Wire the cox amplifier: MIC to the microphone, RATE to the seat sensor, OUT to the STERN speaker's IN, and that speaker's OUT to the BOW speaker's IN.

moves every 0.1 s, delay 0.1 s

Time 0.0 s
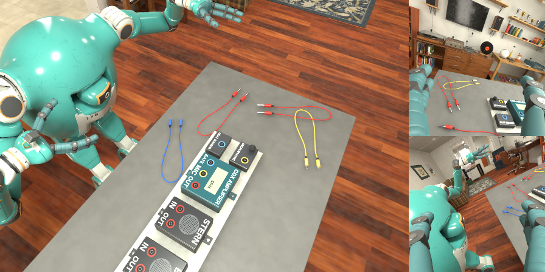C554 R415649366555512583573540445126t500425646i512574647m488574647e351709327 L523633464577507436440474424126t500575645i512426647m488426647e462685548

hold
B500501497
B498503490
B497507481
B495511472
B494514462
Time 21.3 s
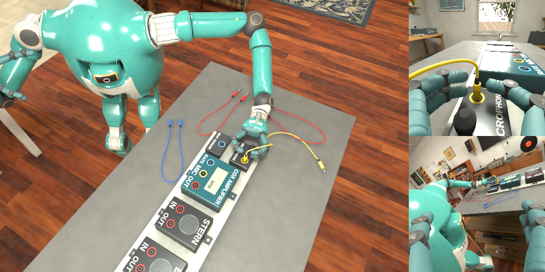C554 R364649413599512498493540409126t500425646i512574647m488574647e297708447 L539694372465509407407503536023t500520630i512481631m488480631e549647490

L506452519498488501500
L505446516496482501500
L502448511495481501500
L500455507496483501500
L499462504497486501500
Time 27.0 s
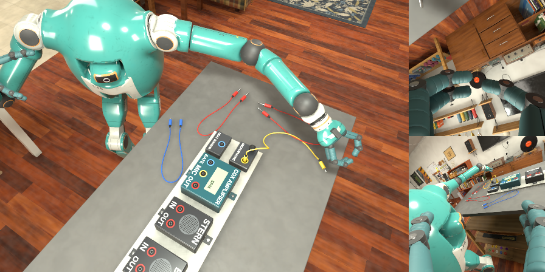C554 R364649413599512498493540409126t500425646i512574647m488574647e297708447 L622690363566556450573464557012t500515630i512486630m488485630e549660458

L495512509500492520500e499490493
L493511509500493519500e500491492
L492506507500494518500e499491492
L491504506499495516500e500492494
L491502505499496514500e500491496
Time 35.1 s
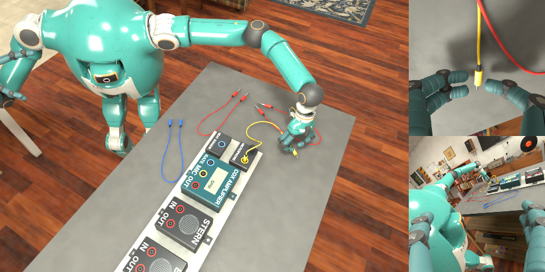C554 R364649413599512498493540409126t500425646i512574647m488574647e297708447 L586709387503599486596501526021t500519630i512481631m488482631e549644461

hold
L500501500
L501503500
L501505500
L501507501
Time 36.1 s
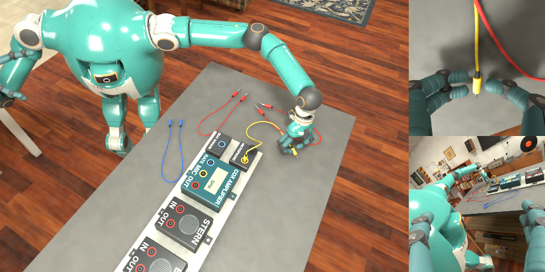C554 R364649413599512498493540409126t500425646i512574647m488574647e297708447 L586714387503599487596500526021t500519630i512481631m488482631e549647461

L501503500
hold
L500501500
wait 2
Lt500494500i500504501m500505500
Lt500493500
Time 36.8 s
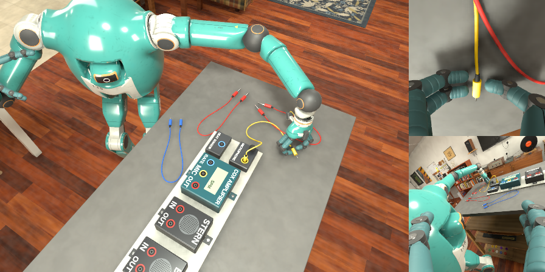C554 R364649413599512498493540409126t500425646i512574647m488574647e297708447 L586715387503599487596500526020t500519630i512481630m488482631e549647461

Li500505501m500505500
Lt500496500i500505500m500506500
Li500505500m500506500
Lt500502500i500505500m500501500
L500502500i500505500
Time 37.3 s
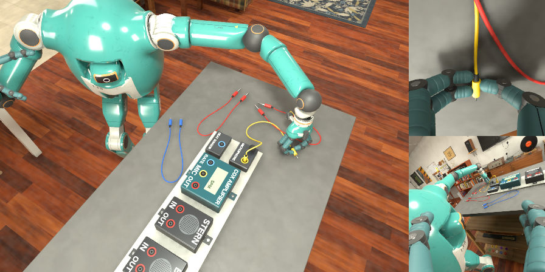C554 R364649413599512498493540409126t500425646i512574647m488574647e297708447 L586715387503599487596500526006t500512630i512488631m488489632e549647461

Li500502500m500499499
Lt500497499i500500499m500503499
Lt500494497i500500499m500505498
Li500501499
Li500502499m500505498
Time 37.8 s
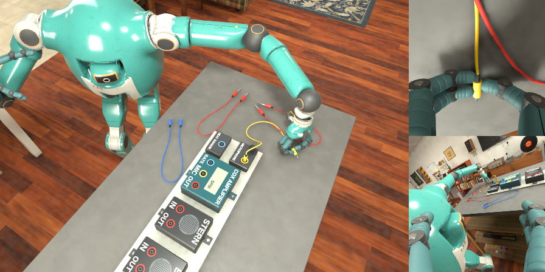C554 R364649413599512498493540409126t500425646i512574647m488574647e297708447 L586715387504599487596500526006t500513629i512490630m488489631e549648461

hold
hold
L499491500t500490494i500507496m500509495
L498480500t500483488i500513492m500515491
L494470498500503496500t500478483i500518489m500520487
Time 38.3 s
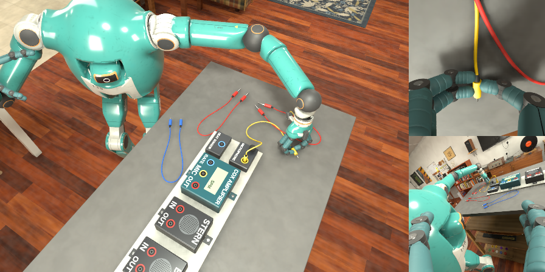C554 R364649413599512498493540409126t500425646i512574647m488574647e297708447 L586714388503599487596500526005t500512629i512490629m488490631e549647461

L487466496502508492500i500518489
L478464494504516485500t500478482m500521487
L472465492505523479500i500518489
L469469491505527477500t500477481i500518488m500521486
L468472490504528477500
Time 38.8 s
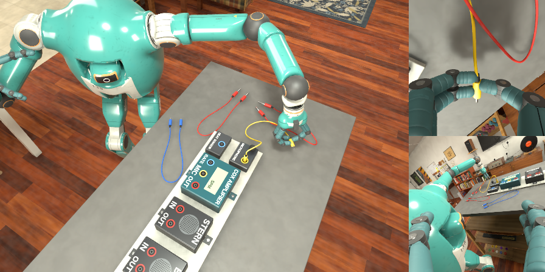C554 R364649413599512498493540409126t500425646i512574647m488574647e297708447 L576694384526596488596474498003t500511629i512492630m488490631e549639466

L468477490504528478500
L467481490504528478500
L467485490504529478500
L468487491504529478500
L468488491504529479500
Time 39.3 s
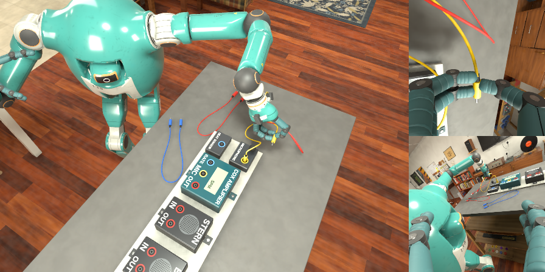C554 R364649413599512498493540409126t500425646i512574647m488574647e297708447 L558683379554579472562440449003t500511629i512492630m488490631e549638467

L469489491503529479500
L469491491502529479500
L470492491502529479500
L470494490502529478500
L470495490501529478500
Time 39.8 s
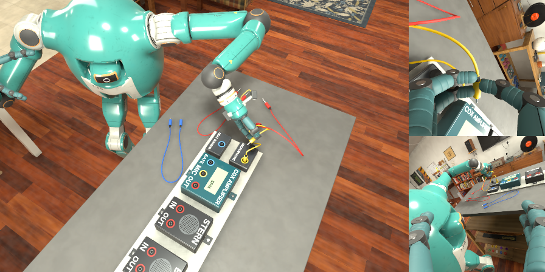C554 R364649413599512498493540409126t500425646i512574647m488574647e297708447 L541677373559558443499430428003t500511629i512492630m488490631e549638468

L471496490500529478500
L472496490500529478500
L472498490499529477500
L472499489497529477500
L473500488496528477500
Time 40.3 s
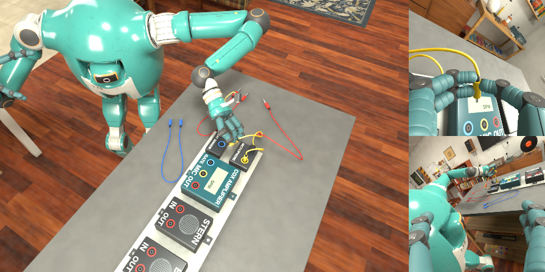C554 R364649413599512498493540409126t500425646i512574647m488574647e297708447 L525675367539535415435445448003t500511629i512492630m488490631e550640473

L473501487496527477500
L474503487494527476500
L475505486493527476500e500499499
L478509486492525477500e500497493
L481511486492522479500e499501487
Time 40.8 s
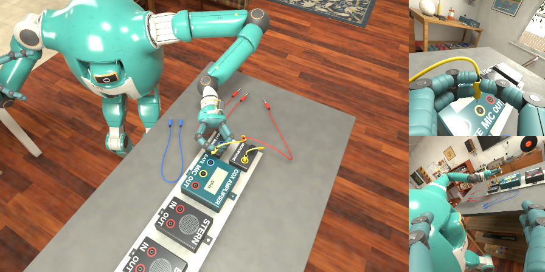C554 R364649413599512498493540409126t500425646i512574647m488574647e297708447 L509676359502516401402480495003t500511629i512492630m488490631e550640472

L485511488493517483500e499501485
L490511490495512489500
L494509493498506494500
L497506495
L499503497
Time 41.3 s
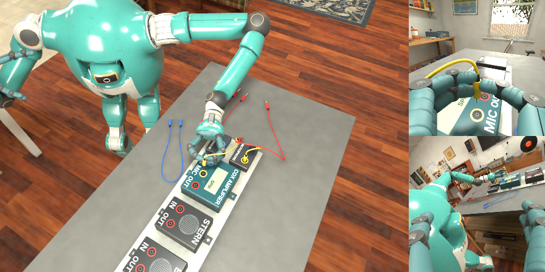C554 R364649413599513498493540409126t500425646i512574647m488574647e297708447 L503682354482509402402503518003t500511629i512492630m488490631e549638465

hold
hold
hold
L499504501500501499500
L499508501500501498500
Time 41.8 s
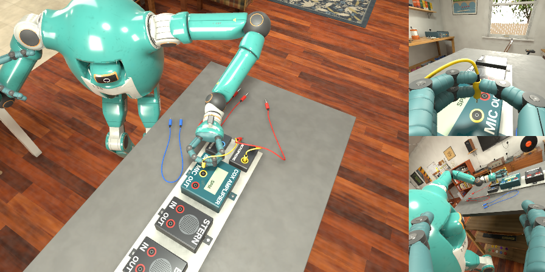C554 R364649413599512498493540409126t500425646i512574647m488574647e297708447 L503683354482509402402503518003t500511629i512492630m488490631e549637463

L499511500e499498491
L499513500500500499500e500504492
L500511500500500499500e502510499
L500508500501500499500
L500505501
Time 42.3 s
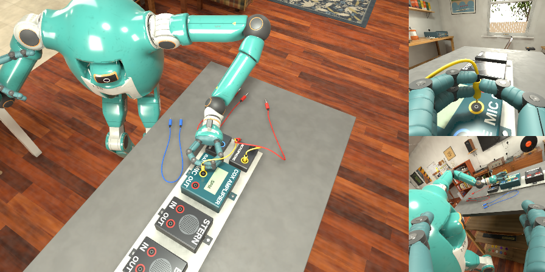C554 R364649413599512498493540409126t500425646i512574647m488574647e297708447 L503688354482509402402506519003t500511629i512492630m488490631e548639461

hold
hold
hold
L500501499500500501500
L500502499500500502500
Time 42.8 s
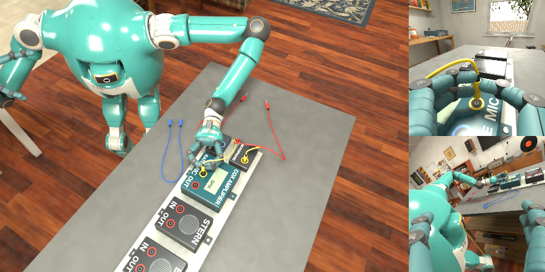C554 R364649413599512498493540409126t500425646i512574647m488574647e297708447 L503689354482510402402506519003t500511629i512492630m488490631e549641461

L501502499500500503500
L501503498
L500504498
L499505500
L499505500
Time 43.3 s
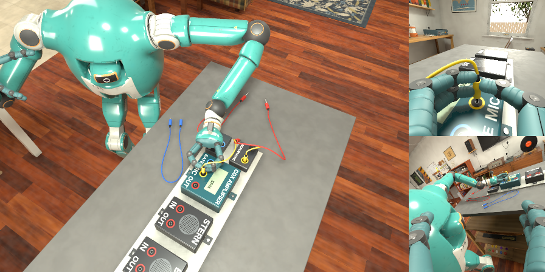C554 R364649413599512498493540409126t500425646i512574647m488574647e297708447 L503691353481509402402503519003t500511629i512492630m488490631e549645462

L500506500
L500507501
L500507501
L500508500
L500509500
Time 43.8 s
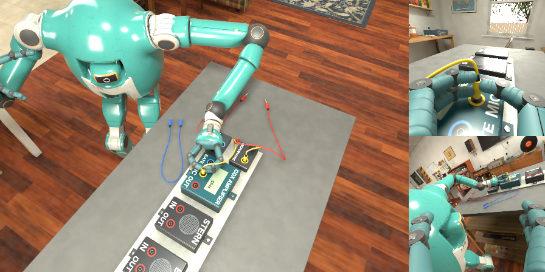C554 R364649413599512498493540409126t500425646i512574647m488574647e297708447 L503693353481508402402503519002t500511629i512492630m488490631e550650463

L500510501
L500511501
L500511501
L500512501
L500515501
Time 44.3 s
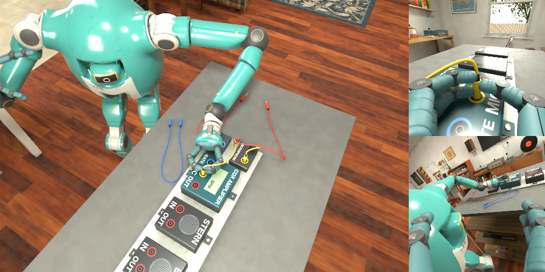C554 R364649413599512498493540409126t500425646i512574647m488574647e297708447 L503694353482508402402504519002t500511629i512492630m488490631e550652464

L500517501
L501519501
L501521501
L501501499502500500500
hold
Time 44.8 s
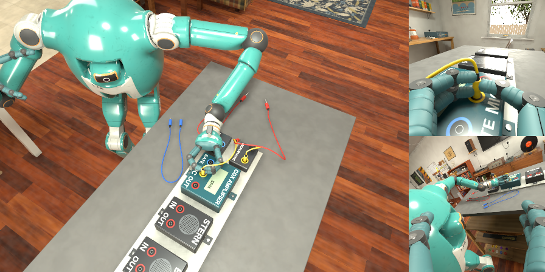C554 R364649414599512498493540409126t500425646i512574647m488574647e297709447 L503694353482507402402504519002t500511629i512492630m488490631e550651463

L500502499
hold
hold
hold
L500499501502500501500
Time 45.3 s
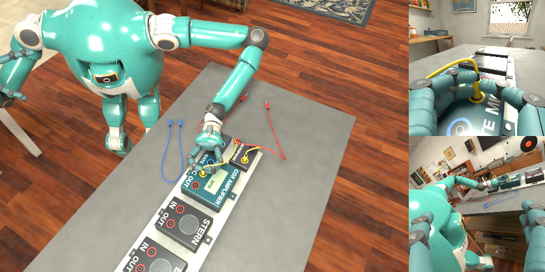C554 R364649413599512498493540409126t500425646i512574647m488574647e297708446 L503694353482508402402504519002t500511629i512492630m488490631e550651463

L500497501
hold
L499497500
hold
hold
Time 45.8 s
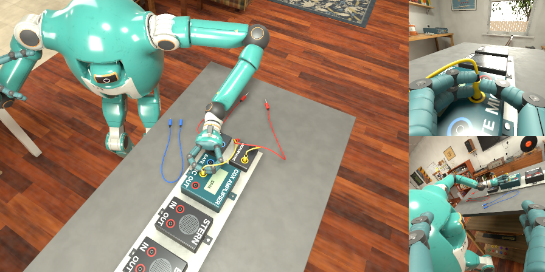C554 R364649413599512498493540409126t500425646i512574647m488574647e297708446 L503694353482510402402503519002t500511629i512492630m488490631e550649463

L500499500t500477481i500519487m500522485
L500501500t500483487i500513492m500515490
L500501501t500497497i500500498m500502497
R500501500 L501500503t500508501i500491500m500492499
L502499507t500510502i500489501m500491500
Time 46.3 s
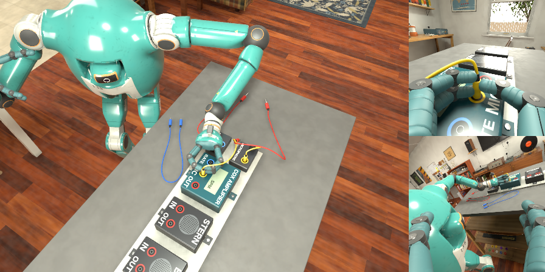C554 R364649413599512498493540409126t500425646i512574647m488574647e297708447 L503694354481509402402503519004t500511629i512491630m488489631e550649463

L502497510500500500500t500510501i500489501m500491500
L503497513t500504500m500496501
L504496516i500498500m500499500e498477505
L503495517t500499499i500501500e500486514
L503494518e502500524
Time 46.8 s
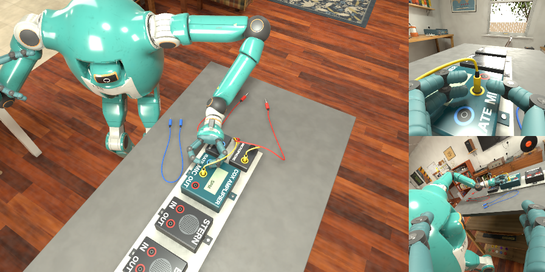C554 R364649413599512498493540409126t500425646i512574647m488574647e297709447 L504692360481509402402503519023t500521630i512480630m488481631e549639466

L505491522e503510538
L507482532499502500500
L509476540499504500500
L508475535499506500500
L504477523498508500500
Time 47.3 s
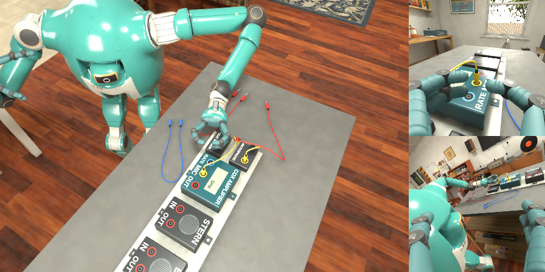C554 R364649413599512498493540409126t500425646i512574647m488574647e298708447 L507683376477509403403503523022t500520629i512481630m488481631e547647498

L507482513499507500500e476568546
L506487508499506501500e468598530
L501484507499509502500e465599507
L497473509497515502500e474571488
L500466508497518501500
